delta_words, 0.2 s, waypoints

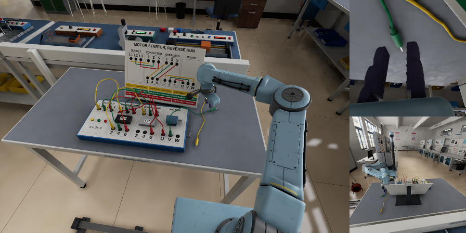R 174 621 622, 19 98 9, -43 0 90, 24. Base. Head 8 50. Camera 1480, 0 77 64, 100 0 0

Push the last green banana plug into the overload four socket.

R right 14 down 15 near 1 tipaway 0 B500500500 E499500
